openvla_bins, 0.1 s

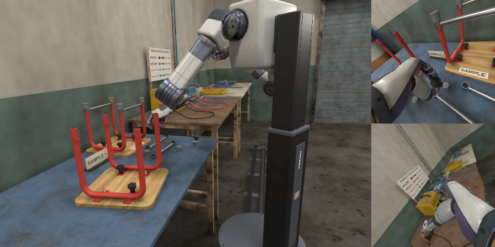R 173 -472 1562, -89 19 41, 33 -35 88, 96, tips 15 -12 123, 21 106 124, 4 106 125, -13 107 122, -28 104 102. L -167 19 1239, -27 88 38, 85 3 53, 25, tips 15 -25 124, 24 -65 126, 7 -65 125, -10 -43 56, -22 -42 51. Base. Camera 1201, -4 -97 -25

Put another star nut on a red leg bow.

128 128 128 128 128 128 255 128 128 128 128 128 128 128 128 128 128 128 128 128 128 128 119 129 111 133 115 125 26 128 128 128 128 128 128 128 128 128 128 128 128 128 128 128 128 128 128
